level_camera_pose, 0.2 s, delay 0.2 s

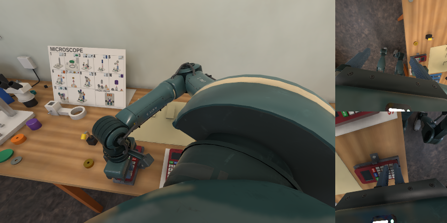R -129 459 200, 0 100 0, -13 0 -99, 15. L -423 166 78, 0 100 0, 55 0 84, 110. Base. Head -57 43. Camera 1286, 0 68 73, 100 0 0
R468615300500600500487500401015 L394542269500600500555500584110 B500500500 E500500

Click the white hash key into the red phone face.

R468614300500600500487500401007
